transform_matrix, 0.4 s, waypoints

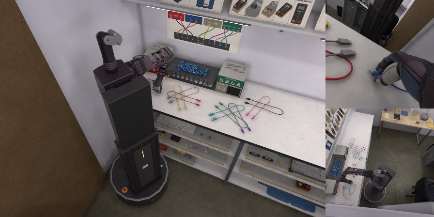R 235 -406 817, -21 5 -98, -35 93 13, 13, tips 13 26 105, 18 53 105, 3 52 105, -11 52 102, -23 53 92. Base. Camera -887 283 2125, 55 -35 -76, -56 -82 -3
matrix: -0.913 -0.352 -0.208 0.235 -0.370 0.928 0.054 -0.406 0.174 0.126 -0.977 0.817; gripper: 0.013; thumb: 0.013 0.026 0.105; index: 0.018 0.053 0.105; middle: 0.003 0.052 0.105; ring: -0.011 0.052 0.102; little: -0.023 0.053 0.092
base: 0.000 0.000 0.000

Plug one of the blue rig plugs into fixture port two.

matrix: -0.913 -0.352 -0.206 0.234 -0.370 0.928 0.052 -0.407 0.173 0.123 -0.977 0.813; gripper: 0.000; thumb: 0.013 0.033 0.103; index: 0.018 0.048 0.105; middle: 0.003 0.049 0.105; ring: -0.011 0.046 0.102; little: -0.023 0.047 0.092
